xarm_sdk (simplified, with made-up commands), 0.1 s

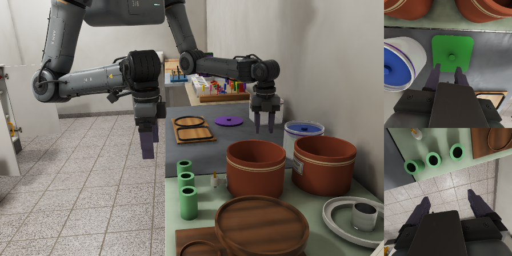R 290 -350 186, 0 0 -100, 42 -91 0, 94. L 501 58 116, 1 0 -100, -93 -37 -1, 37. Base. Camera 698 -945 488, -41 85 -34, 91 42 -4
right.set_servo_cartesian([289.7, -350.3, 185.9, -179.8, 0.0, 24.9])
right.set_gripper_position(850)
left.set_servo_cartesian([500.7, 57.9, 115.6, -179.6, -0.2, -68.5])
left.set_gripper_position(339)
base.move(0.0, 0.0, 0.0)

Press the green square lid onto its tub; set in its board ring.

right.set_servo_cartesian([290.1, -350.3, 185.8, -179.8, -0.1, 24.9])
left.set_servo_cartesian([493.0, 52.9, 83.5, -179.7, -0.2, -68.6])
base.move(0.1, 0.1, 0.0)
